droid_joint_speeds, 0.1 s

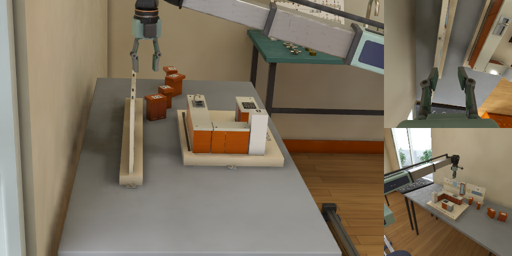R joints 8 103 208 207 0 -103 67, 893 -122 235, 0 0 -100, -97 -26 0, 44. Torso joints 662. Camera 896 1551 717, -8 -93 -37, -100 6 5

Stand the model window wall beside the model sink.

[-0.07, -0.02, 0.030, 0.030, 0.00, 0.01, 0.61, 0.54, 0.000]
